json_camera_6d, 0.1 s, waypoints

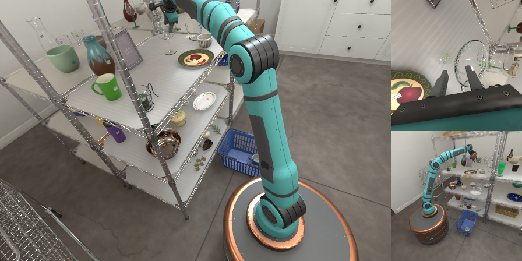R -150 -568 1019, -19 21 96, -46 -88 10, 42. Camera 1450, -11 -68 -73
{"arm": {"position": [-0.150, -0.568, 1.019], "rotation": [-0.867, 0.422, -0.264, -0.460, -0.883, 0.098], "gripper": 0.042}}

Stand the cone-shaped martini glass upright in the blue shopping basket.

{"arm": {"position": [-0.152, -0.566, 1.030], "rotation": [-0.869, 0.419, -0.264, -0.456, -0.884, 0.099], "gripper": 0.042}}
